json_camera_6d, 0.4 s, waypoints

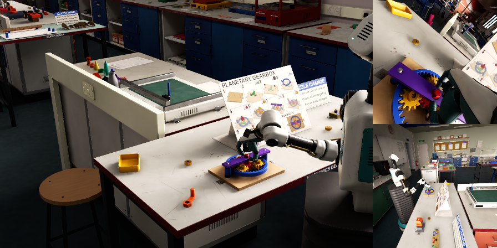R 244 142 1805, 2 92 39, -57 -31 76, 19, tips 17 23 107, 17 69 108, 7 45 62, -10 43 56, -22 41 51. Base. Camera 885, -3 -92 -38
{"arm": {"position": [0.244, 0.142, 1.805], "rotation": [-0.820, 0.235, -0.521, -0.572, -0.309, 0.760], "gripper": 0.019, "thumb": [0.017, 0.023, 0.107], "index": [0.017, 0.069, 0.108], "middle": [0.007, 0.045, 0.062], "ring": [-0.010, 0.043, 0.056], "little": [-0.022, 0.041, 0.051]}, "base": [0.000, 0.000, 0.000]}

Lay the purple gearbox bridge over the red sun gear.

{"arm": {"position": [0.244, 0.147, 1.807], "rotation": [-0.821, 0.235, -0.521, -0.571, -0.309, 0.760], "gripper": 0.004, "thumb": [0.017, 0.026, 0.106], "index": [0.018, 0.066, 0.107], "middle": [0.007, 0.045, 0.062], "ring": [-0.010, 0.043, 0.055], "little": [-0.021, 0.041, 0.052]}, "base": [0.000, 0.000, 0.000]}
